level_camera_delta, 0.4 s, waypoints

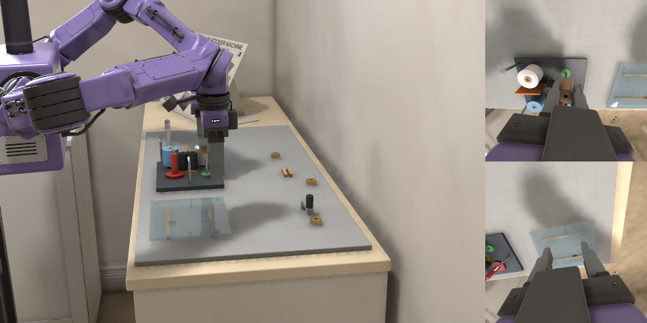R -64 431 1259, 0 100 0, 12 0 -99, 58. L -102 449 1514, 0 100 0, -6 0 -100, 26. Base. Camera 574, -1 32 95, 100 2 0

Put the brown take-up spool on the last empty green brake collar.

R500500500 L501517500500500500491
